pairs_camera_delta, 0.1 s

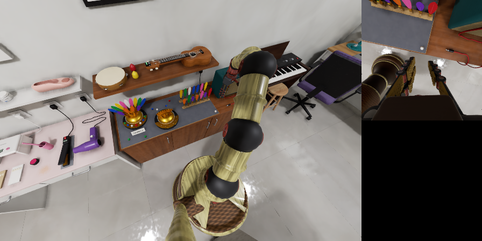R 356 -223 1002, -1 51 86, 80 -52 31, 34. Base. Camera 1024, 0 -51 -86

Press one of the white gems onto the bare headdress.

position x=+1 y=+2 z=+2 | base forward=+0 left=+0 turn_left=+0.0
